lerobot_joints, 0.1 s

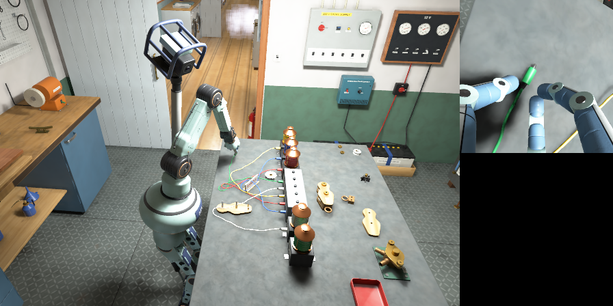R joints -57 30 123 -27 -11 96, 252 483 64, 17 55 -82, 97 -22 6, 18, tips 0 -32 147, 8 5 147, -8 5 147. Torso joints 309. Base. Camera 352 -1206 1196, -7 82 -57, 100 9 1
{"j1.pos": -57.4, "j2.pos": 30.3, "j3.pos": 123.1, "j4.pos": -27.3, "j5.pos": -11.2, "j6.pos": 96.0, "grip.pos": 13, "thumb_x.pos": 0.0, "thumb_y.pos": -32.0, "thumb_z.pos": 146.7, "index_x.pos": 8.4, "index_y.pos": 5.1, "index_z.pos": 146.9, "middle_x.pos": -8.4, "middle_y.pos": 5.0, "middle_z.pos": 146.7, "t1.pos": 309.3, "forward.pos": 0.0, "left.pos": 0.0, "turn_left.pos": 0.0}

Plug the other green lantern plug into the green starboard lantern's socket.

{"j1.pos": -58.1, "j2.pos": 34.1, "j3.pos": 120.3, "j4.pos": -17.7, "j5.pos": -11.9, "j6.pos": 88.7, "grip.pos": 13, "thumb_x.pos": 0.0, "thumb_y.pos": -32.2, "thumb_z.pos": 146.7, "index_x.pos": 8.6, "index_y.pos": 5.2, "index_z.pos": 146.9, "middle_x.pos": -8.5, "middle_y.pos": 5.2, "middle_z.pos": 146.7, "t1.pos": 309.3, "forward.pos": 0.3, "left.pos": 0.0, "turn_left.pos": 0.0}
